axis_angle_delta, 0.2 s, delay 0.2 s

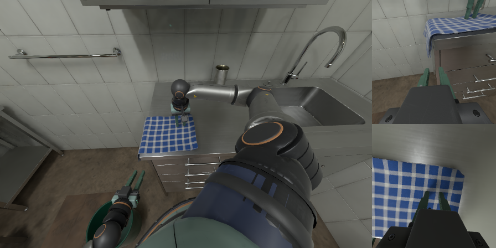R 398 -359 926, 11 -9 -99, -66 -75 -1, 24. L 384 -71 846, 58 -70 -41, -77 -64 1, 24. Head -48 48. Camera 92 -58 1402, 45 -50 -74, -74 -67 0

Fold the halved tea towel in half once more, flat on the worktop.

right position: -1.8 -3.3 -0.3; rotation: 0.80 0.59 0.09 0.5; gripper: 2.5
left position: 0.0 0.0 0.0
